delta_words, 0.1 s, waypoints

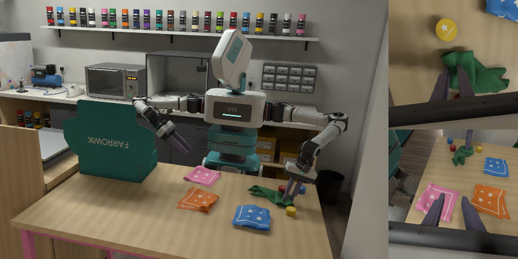R -13 583 1426, 74 64 -19, -26 1 -97, 41. L 449 727 1238, -24 97 3, -96 -24 13, 18. Base. Camera 747, 1 32 95, 100 -4 0

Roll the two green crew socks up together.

R near 1 L left 2 down 2 away 1 tipleft 3 close 8 B500500500
